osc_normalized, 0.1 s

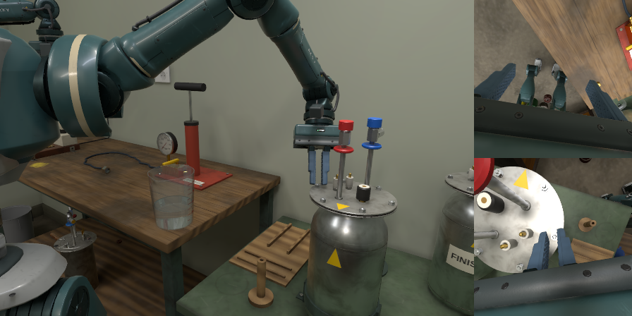R 75 -662 984, -43 10 -90, 21 98 1, 14. L 483 27 1175, 0 0 -100, 0 -100 0, 110. Base. Camera -553 -409 1231, 95 -11 -29, -11 -99 0

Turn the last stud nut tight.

[-0.006, 0.026, 0.002, 0.000, 0.000, 0.000, 0.75, 0.000, 0.000, 0.000, 0.000, 0.000, 0.000, -1.00, 0.000, 0.000, 0.000]
